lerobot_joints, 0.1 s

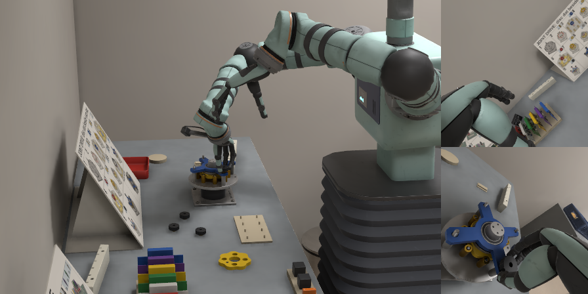R joints 77 41 -86 91 141 -138 -117, 420 -196 116, 0 0 -100, -56 -83 0, 22, tips 14 22 105, 19 57 106, 3 56 105. L joints 100 89 -70 126 111 -92 91, 437 240 404, 0 0 -100, -100 0 0, 81, tips 13 10 103, 18 -89 104, 3 -90 105. Torso joints 305. Base. Camera 643 1691 859, -11 -93 -34, -99 11 0
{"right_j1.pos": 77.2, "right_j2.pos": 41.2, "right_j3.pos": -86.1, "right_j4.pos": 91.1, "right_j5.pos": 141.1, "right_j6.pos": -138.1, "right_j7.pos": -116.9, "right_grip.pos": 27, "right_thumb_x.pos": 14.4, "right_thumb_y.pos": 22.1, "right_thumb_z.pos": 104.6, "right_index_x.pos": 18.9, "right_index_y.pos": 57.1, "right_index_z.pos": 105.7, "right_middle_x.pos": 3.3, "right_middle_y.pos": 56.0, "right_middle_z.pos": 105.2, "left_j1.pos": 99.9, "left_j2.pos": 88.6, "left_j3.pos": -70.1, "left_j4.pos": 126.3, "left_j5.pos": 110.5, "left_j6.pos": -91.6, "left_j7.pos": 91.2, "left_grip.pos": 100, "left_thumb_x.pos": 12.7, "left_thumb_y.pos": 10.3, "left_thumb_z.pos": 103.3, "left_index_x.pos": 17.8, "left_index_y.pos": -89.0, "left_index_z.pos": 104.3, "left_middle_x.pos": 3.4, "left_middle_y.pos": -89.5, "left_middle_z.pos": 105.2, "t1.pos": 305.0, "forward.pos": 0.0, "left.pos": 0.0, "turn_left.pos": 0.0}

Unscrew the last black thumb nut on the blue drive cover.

{"right_j1.pos": 77.7, "right_j2.pos": 41.1, "right_j3.pos": -86.6, "right_j4.pos": 87.9, "right_j5.pos": 144.0, "right_j6.pos": -135.5, "right_j7.pos": -113.6, "right_grip.pos": 30, "right_thumb_x.pos": 14.4, "right_thumb_y.pos": 21.1, "right_thumb_z.pos": 104.6, "right_index_x.pos": 19.0, "right_index_y.pos": 57.5, "right_index_z.pos": 105.5, "right_middle_x.pos": 3.3, "right_middle_y.pos": 58.0, "right_middle_z.pos": 105.2, "left_j1.pos": 99.9, "left_j2.pos": 88.5, "left_j3.pos": -70.1, "left_j4.pos": 126.2, "left_j5.pos": 110.5, "left_j6.pos": -91.6, "left_j7.pos": 91.2, "left_grip.pos": 100, "left_thumb_x.pos": 12.7, "left_thumb_y.pos": 10.3, "left_thumb_z.pos": 103.3, "left_index_x.pos": 17.8, "left_index_y.pos": -89.0, "left_index_z.pos": 104.3, "left_middle_x.pos": 3.4, "left_middle_y.pos": -89.5, "left_middle_z.pos": 105.2, "t1.pos": 305.0, "forward.pos": 0.0, "left.pos": 0.0, "turn_left.pos": 0.0}
